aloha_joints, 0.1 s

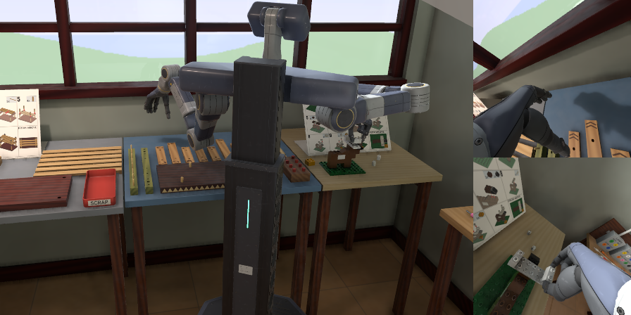R joints 51 96 -96 108 62 -99 117, 471 -285 150, 0 1 -100, 48 -88 -1, 15, tips 15 25 124, 15 66 125, 7 45 63, -10 43 56, -22 42 51. L joints 34 48 16 90 -18 -98 3, 434 580 167, 0 0 -100, -50 -87 0, 96, tips 15 12 123, 21 -106 124, 4 -106 125, -13 -107 122, -28 -104 102. Torso joints 524. Base. Camera -1363 -300 804, 88 25 -39, 29 -96 3
[0.591, 0.833, 0.274, 1.567, -0.323, -1.718, 0.047, 1.00, 0.015, 0.012, 0.123, 0.021, -0.106, 0.124, 0.004, -0.106, 0.125, -0.013, -0.107, 0.122, -0.028, -0.104, 0.102, 0.889, 1.681, -1.672, 1.881, 1.080, -1.735, 2.039, 0.16, 0.015, 0.025, 0.124, 0.015, 0.066, 0.125, 0.007, 0.045, 0.063, -0.010, 0.043, 0.056, -0.022, 0.042, 0.051, 0.524, 0.000, 0.000, 0.000]

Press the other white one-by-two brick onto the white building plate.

[0.592, 0.837, 0.274, 1.568, -0.323, -1.721, 0.046, 1.00, 0.015, 0.012, 0.123, 0.021, -0.106, 0.124, 0.004, -0.106, 0.125, -0.013, -0.107, 0.122, -0.028, -0.104, 0.102, 0.890, 1.681, -1.680, 1.878, 1.080, -1.726, 2.039, 0.00, 0.017, 0.045, 0.118, 0.018, 0.047, 0.119, 0.007, 0.044, 0.063, -0.010, 0.042, 0.057, -0.021, 0.042, 0.051, 0.523, 0.000, 0.000, 0.000]
